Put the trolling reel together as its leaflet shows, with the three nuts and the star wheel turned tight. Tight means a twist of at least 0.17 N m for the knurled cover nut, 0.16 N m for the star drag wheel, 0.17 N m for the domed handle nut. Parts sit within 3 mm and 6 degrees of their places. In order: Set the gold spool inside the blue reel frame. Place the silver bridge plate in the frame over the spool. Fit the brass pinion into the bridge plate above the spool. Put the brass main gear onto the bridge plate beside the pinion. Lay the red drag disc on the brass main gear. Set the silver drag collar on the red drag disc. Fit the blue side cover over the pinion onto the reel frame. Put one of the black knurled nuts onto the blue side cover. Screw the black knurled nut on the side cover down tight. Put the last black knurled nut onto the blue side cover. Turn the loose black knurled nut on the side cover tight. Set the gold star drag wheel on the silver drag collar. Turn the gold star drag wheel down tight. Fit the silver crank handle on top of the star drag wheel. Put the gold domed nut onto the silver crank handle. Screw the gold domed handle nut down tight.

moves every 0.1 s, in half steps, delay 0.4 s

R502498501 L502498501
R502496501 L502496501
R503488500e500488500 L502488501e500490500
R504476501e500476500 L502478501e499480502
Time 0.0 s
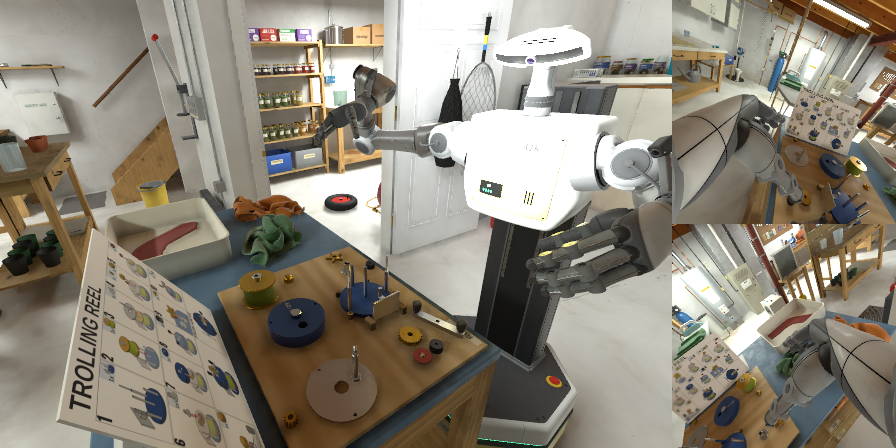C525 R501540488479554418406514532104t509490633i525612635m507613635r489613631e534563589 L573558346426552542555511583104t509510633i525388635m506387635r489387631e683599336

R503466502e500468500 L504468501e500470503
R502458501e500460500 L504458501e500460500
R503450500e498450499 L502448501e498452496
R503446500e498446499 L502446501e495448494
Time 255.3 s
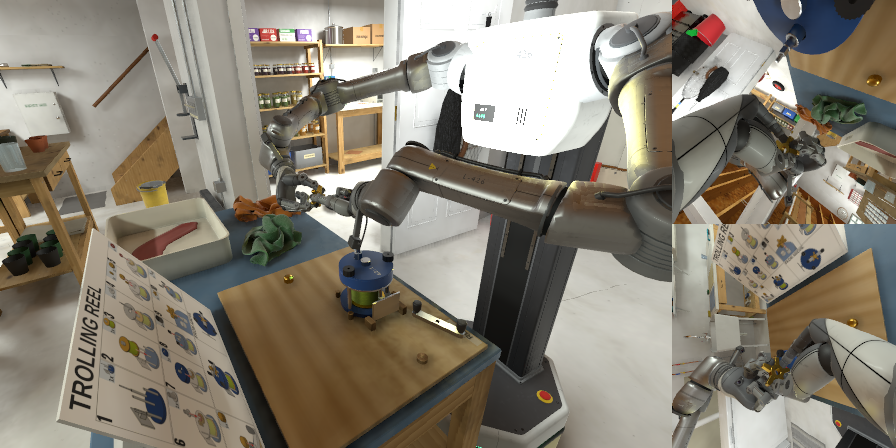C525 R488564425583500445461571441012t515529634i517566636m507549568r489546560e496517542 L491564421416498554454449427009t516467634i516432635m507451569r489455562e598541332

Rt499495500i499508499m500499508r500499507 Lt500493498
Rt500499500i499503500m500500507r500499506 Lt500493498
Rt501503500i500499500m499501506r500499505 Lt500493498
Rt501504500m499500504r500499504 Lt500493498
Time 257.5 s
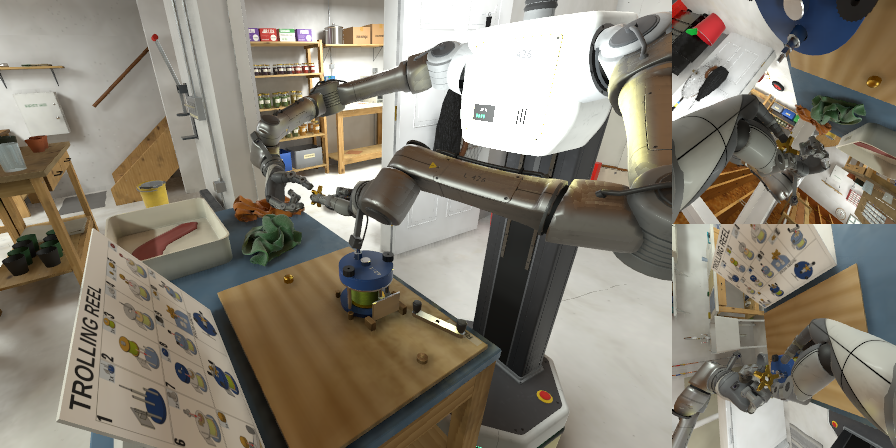C525 R481564430583501445460570441021t514525634i517577635m507547580r489544571e497518543 L492564420415500553454450427009t516467634i516432635m507451569r489455562e598540331

R489496519493494519500 L528494485489492468500t499493498
R489496522492494521500 L528496485490492466500t499493498
R491496522492494521500 L527496486490492466500t499492498i501508498e485446490
R494496526492494521500 L527496486490492466500t499492498r500499499
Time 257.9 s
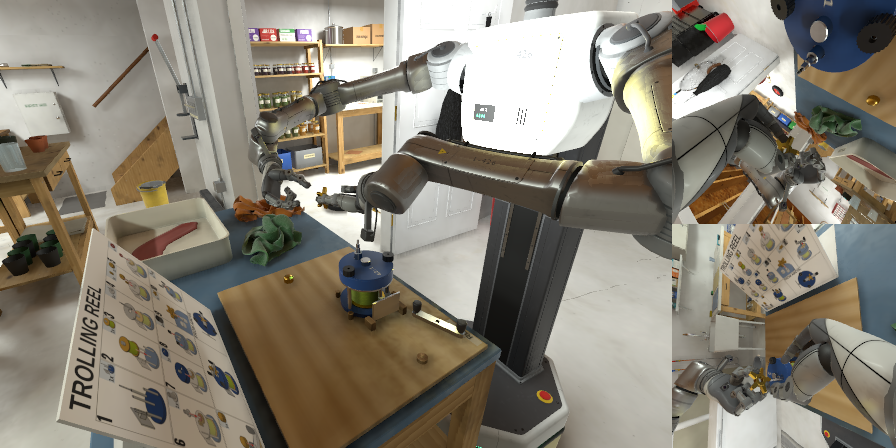C525 R478563432584507447455564437021t514525634i517577635m507547580r489544571e497518544 L496564417414515549450454427009t516467634i516432635m507451569r489455562e598532327

R495496529492494521500 L524498487488492465500t499490498i501509498m500500499
R497498530492496521500 L522500486488492465500t500490497i502510497
R498498532492496521500 L520500487489492463500t500488497i502512497m500500499r500500499
R499500535495494520500 L519502489491490464500t499488496i502513496m500500499
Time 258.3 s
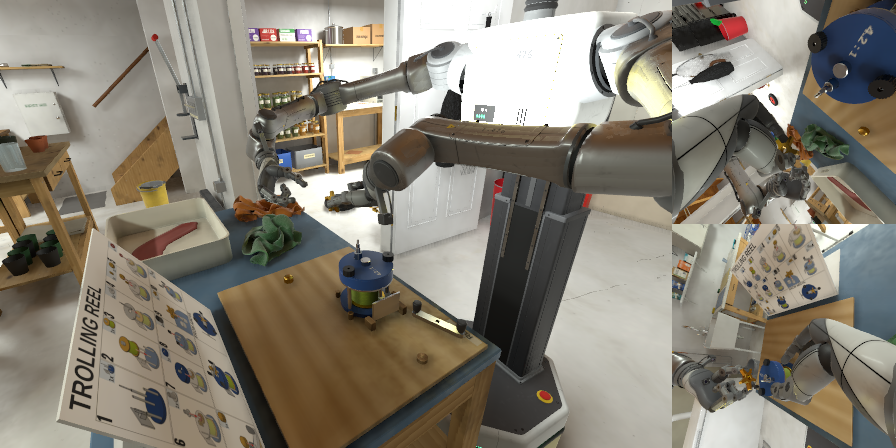C525 R476563437585517450449553432021t514525634i517577635m507547580r489544571e498518547 L501564414418540542444461427009t516467634i516432635m507451569r489455562e596520324

R500500536495494520500 L517502493490490466500t500486496i502514496
R501500538492494521500 L515504492488492465500t499491498i501509498r500499499
R504502542492494521500e514498527 L513506491488492465500t499494498i501507498
R506504543492494521500e515496528 L512506493490492466500t499492498i501508497r500500501
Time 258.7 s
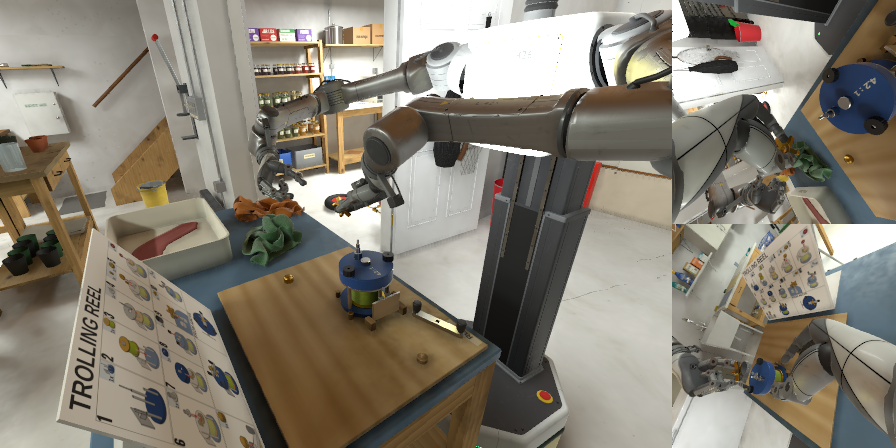C525 R474564444583528452444541427021t514525634i517577635m507547580r489544571e501518553 L506565410430564532439471426008t516466634i517432635m507451568r489454561e593511324

R508504544492494521500 L510508494490492466500t499491498i501509497r500500501
R508504546493494519500 L509510495488492465500t499490498
R511506550493494519500 L509512495488490465500t499490498r500500499
R512506553492494521500 L506512496490490466500t499490497e454490535
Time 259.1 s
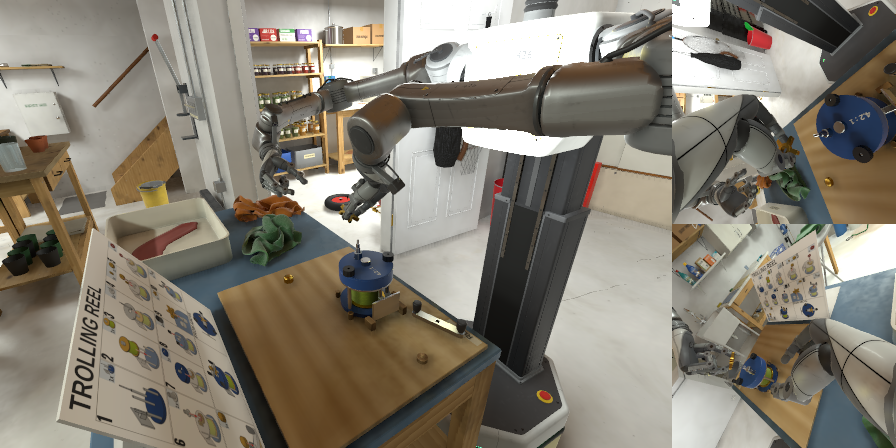C525 R474565453580539454442527423021t514525634i517577635m507547580r489544571e504517560 L510568408447582522438481424009t516467634i517432635m507451568r489453560e586505326

R513506551493494519500 L504512497490492466500t499490497
R514506549494494517500 L504514497488492465500t499490497
R513506542495496515500 L502514496489492468500t499491498
R512504535497496512500 L501514498492492471500t499491498
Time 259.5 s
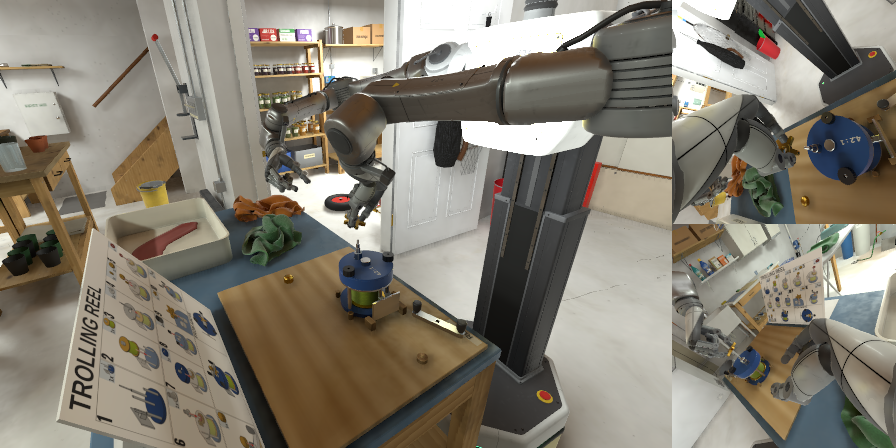C525 R475567464575548455442514420021t514525634i517577635m507547580r489544571e509516568 L512571407469595512440490421009t516467634i517433635m507451568r489453560e579502332

R508502524496498507500 L501512498494494481500t499490498
R508500515497498505500 L503510499495498491500t499490497
L503508499t499490497
Lt499490497
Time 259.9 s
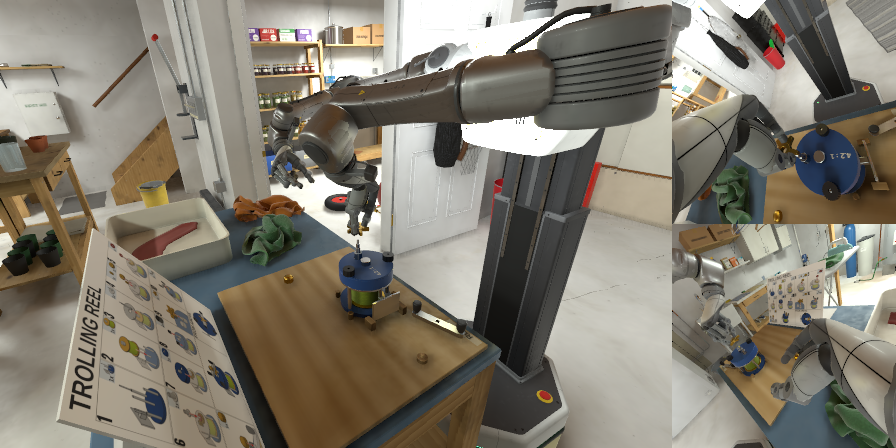C525 R477569474570556455444503417021t514525634i517577635m507547580r489544571e515516576 L513574406494600503443499418009t516467634i517433635m507451568r489453560e570501339

R503498499 L503502499t499490498
Lt499491498
Lt499490497
Lt499490497
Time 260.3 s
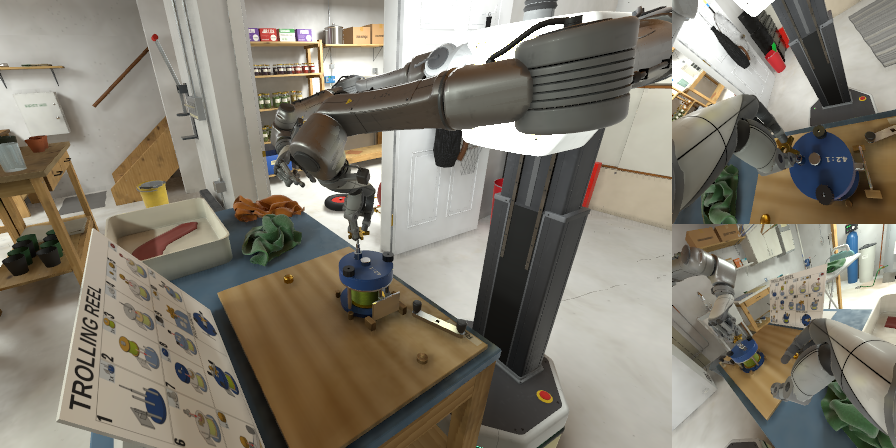C525 R478569477568557455445500417021t514525634i517577635m507547580r489544571e518515578 L513577406501600500445501417008t516467634i516432635m507451568r489453560e567502343

Lt499490497
Lt499490497
Lt499490497
L505502498500500504500t499490498
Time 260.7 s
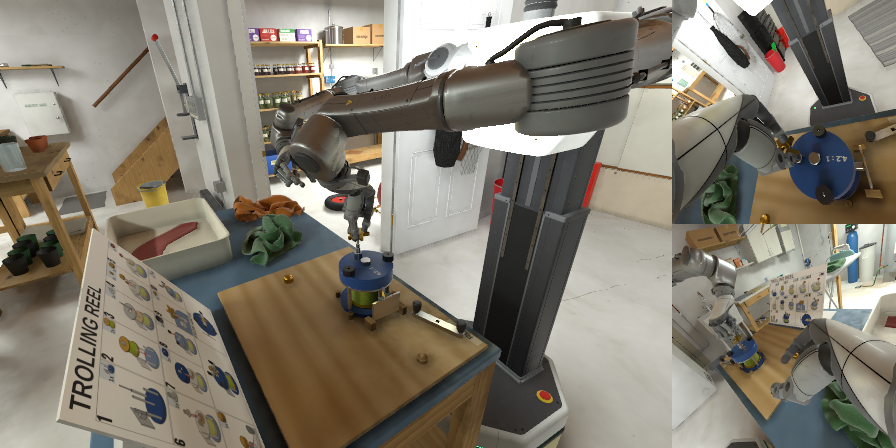C525 R478570477569557455445500417021t514525634i517577635m507547580r489544571e517515578 L513577406500600500445500417008t516467634i516432635m507451568r489453560e566503343

L505508498500500509500t499491498
L505514498t499490498
L505516498t499490497
L503516499t499490497
L502514501t499490497e494508508
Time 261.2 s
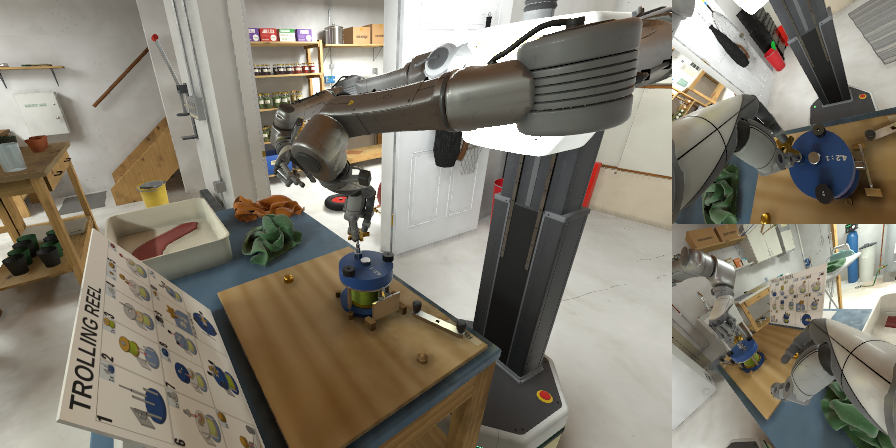C525 R478570477569557455445500417021t514525634i517577635m507547580r489544571e517515578 L513578406498600500445499417009t516467634i516432635m507451568r489453560e567503342

L503508499t498490497e495504506
Lt498490497e496502505
Lt498490497
Lt498490497
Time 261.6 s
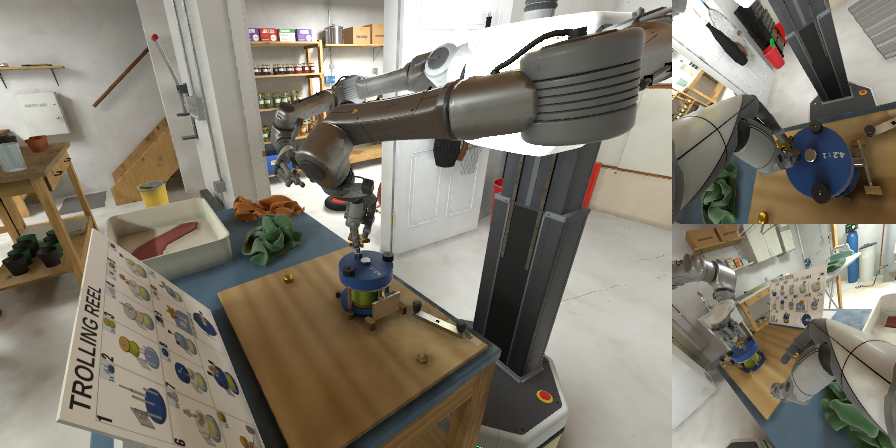C525 R478570477569557455445500417021t514525634i517577635m507547580r489544571e517515578 L513582405497600500445498417008t516467634i516432635m507451568r489453560e568505342

Lt498490497
Lt498490497
L504500502t498490497
L504508502t498490497
L502514501498500499500t498490498
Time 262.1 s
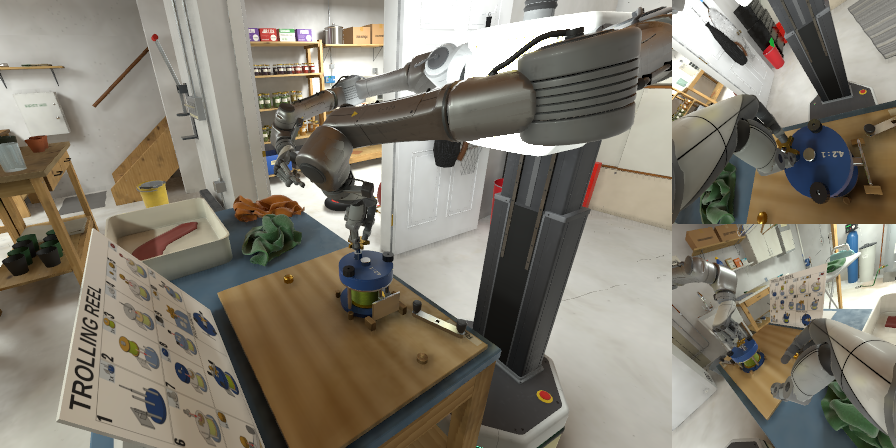C525 R478569477569557455445500417021t514525634i517577635m507547580r489544571e517515578 L513582405497600500445498417008t516467634i516432635m507451568r489453560e568505342

L500514500t498490498
L502512501t498490497
Lt498490497
Lt498490497
Lt498488496i502510497
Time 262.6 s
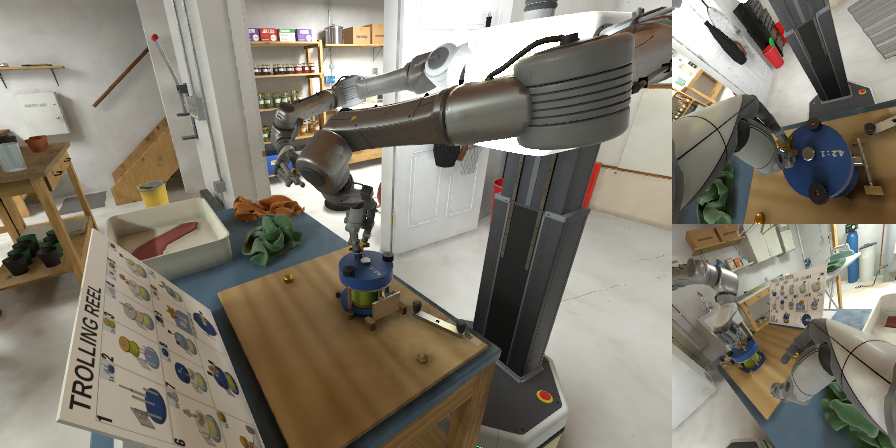C525 R478569477569557455445500417021t514525634i517577635m507547580r489544571e517515578 L513585406497600499445498417009t516467634i516432635m507451568r489453560e567506343

Lt498492498i501506499
Lt498492498m500500501r500500501
Lt498492498
L503500499t499493498i501505499
Lt499498499i500502499
Lt500501500i500499500m500500499r500500499
hold
Lt500501500i500499500
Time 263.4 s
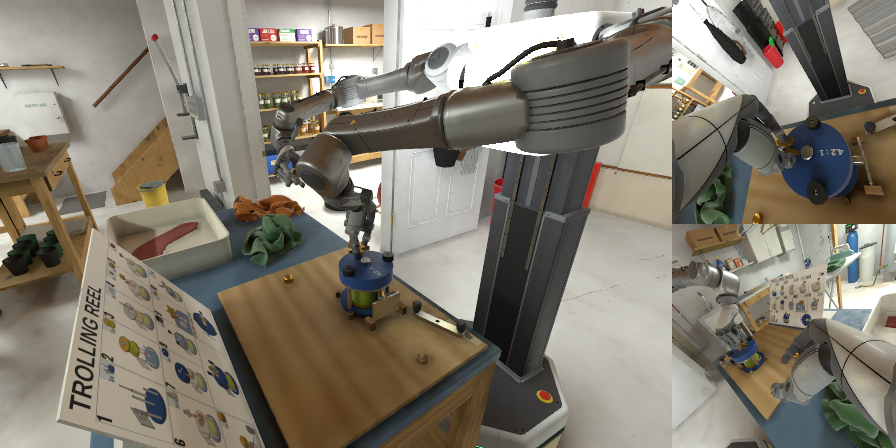C525 R478569477569557455445500417021t514525634i517577635m507547580r489544571e517515578 L513586406497600499445498417009t516467634i517433635m507452568r489453561e567507343

Lt500501500i500499500
Lt500503500i500497500
Lt499507500i500492500m500501503r500501503
Lt498512500i500488500m500502506r500501505
Lt498515499i500488500m500502508r500501506
Lt498512500i499489500m500501508r500501506
Lt499509500i500491500m500499506r500501505
Lt499504500m500499504r500502505
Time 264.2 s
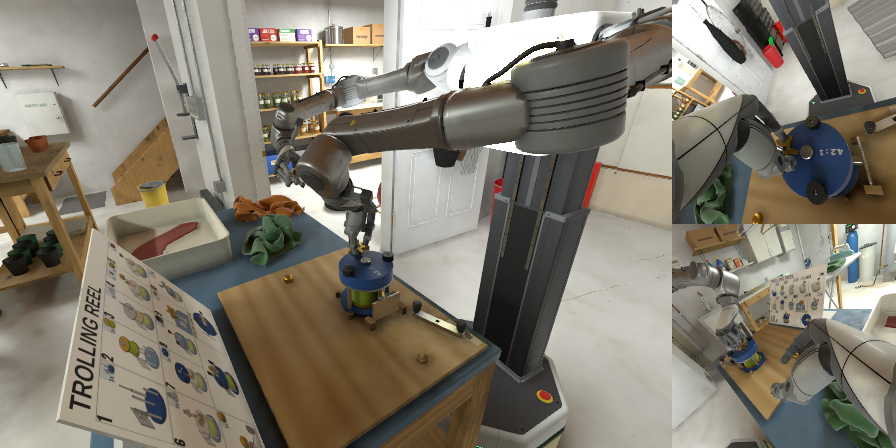C525 R478570477569557455445500417021t514525634i517577635m507547580r489544571e517515578 L513586406497600499445498417018t515473634i517426635m507452569r489454561e567507343

Li500497500r500501503
hold
hold
hold
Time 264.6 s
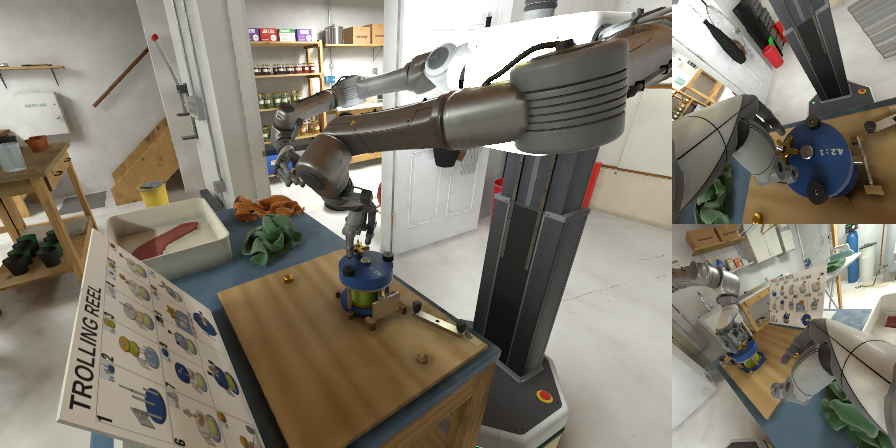C525 R478570477569557455445500417021t514525634i517577635m507547580r489544571e517515578 L513586406497600499445498417038t512487634i516412635m507453578r489456569e567507343

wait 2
L502498496
L496496485498500499500
L493496474495500497500
L499496475493500501500
L507496481492500503500
L510496476
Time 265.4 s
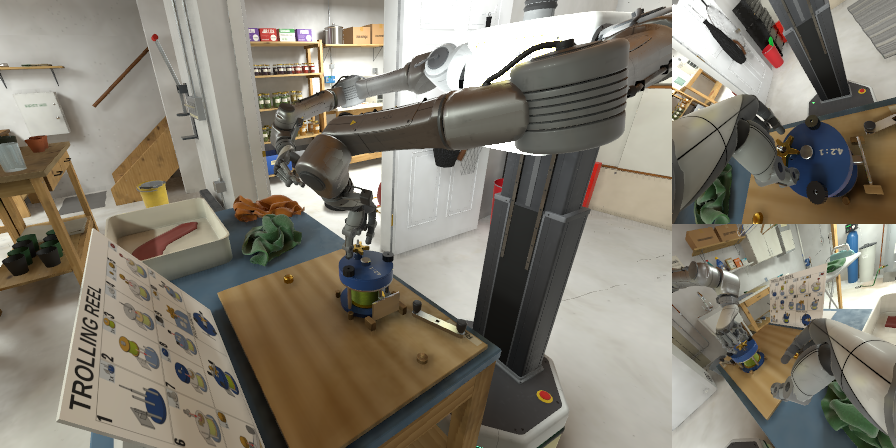C525 R478570477569557455445500417021t514525634i517577635m507547580r489544571e517515578 L513586405497600499445498417040t512488634i516411635m507453580r489456571e567507343

L504496469499498502500e506492492
Re495498496 L493498463
L481498466i501503500
L468500478i501504500
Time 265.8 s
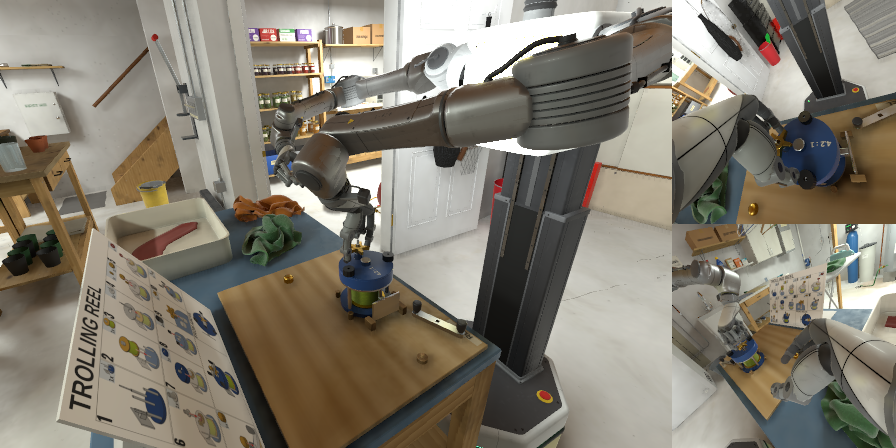C525 R478570477569557455445500417021t514525634i517577635m507547580r489544571e517515578 L512586401497600495445494417041t512488634i516409635m507453580r489456571e567506343

L461500492i500505500
L463498508
L469498523497498501500i499504500
L482498533
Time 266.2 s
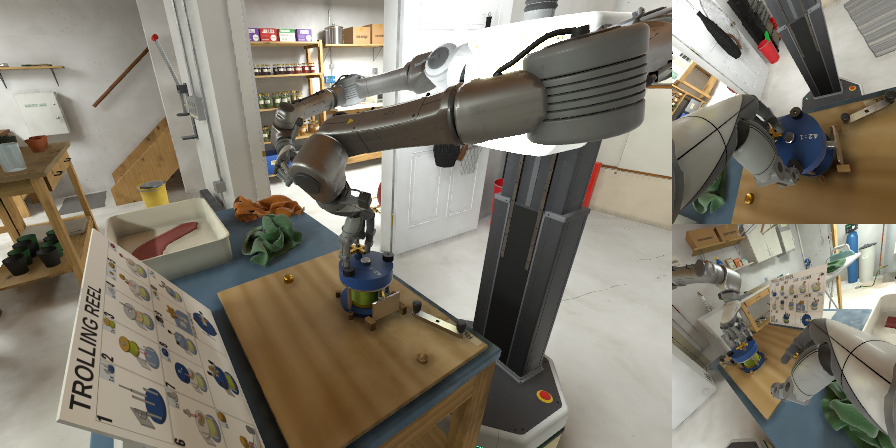C525 R478569477568557455445500417021t514525634i517577635m507547580r489544571e517515578 L510585394497600495445494416042t512488634i516408635m507453580r489456571e568505341

L495498538i499500500
L510498538i499497500e492500512
L523498536502498501500i499496500e496496503
L534500526i499494500
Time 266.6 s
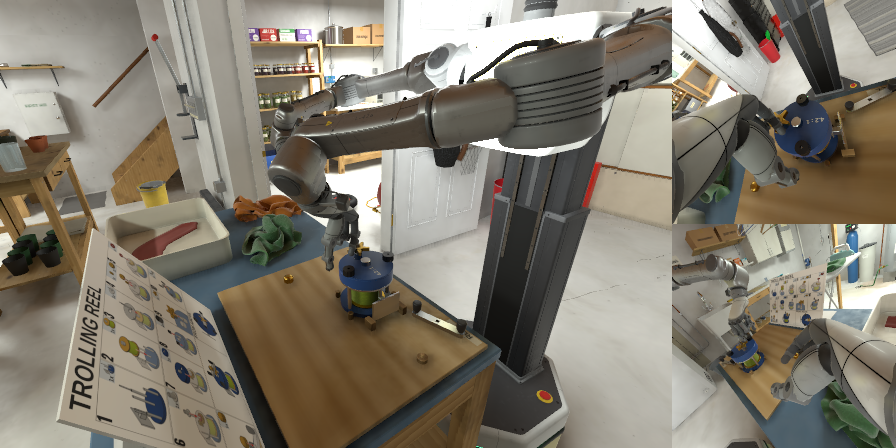C525 R478570477569557455445500417021t514525634i517577635m507547580r489544571e517515578 L502586395497600494446493416039t512488634i517413635m507453580r489456571e563507348

L541500511i499494500
L545498495i500494500
L543498481
L531498468500498500500i501497500
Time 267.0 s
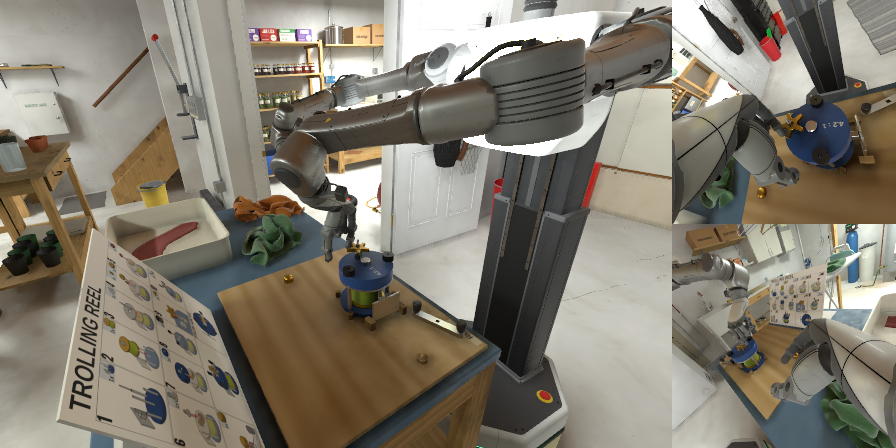C525 R478570477569557455445500417021t514525634i517577635m507547580r489544571e517515578 L502585403497600494446493416038t512488634i516415635m507453580r489456571e561506350

L518500460
L502500459i501501500
L487498463i501503500e499500502
L475498470i501505500e483500516
